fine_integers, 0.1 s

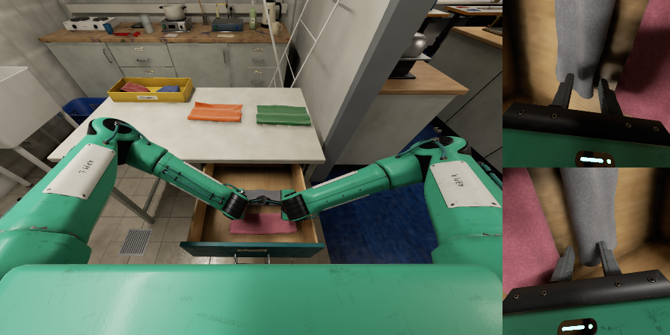R 459 -140 716, 48 0 -88, 88 0 48, 38. L 464 51 714, 47 0 -88, -88 0 -47, 38. Base. Head 0 52. Camera 131 -1 1387, 62 0 -79, 0 -100 0
45903,-13977,71582,19464,19344,4913,3813,46358,5078,71431,-19437,19473,-4857,3813,0,0,0,-10,9007

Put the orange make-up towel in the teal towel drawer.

45486,-14018,73397,19527,19361,5002,3813,45951,5050,73257,-19416,19625,-4790,3871,3,2,1,3,9007
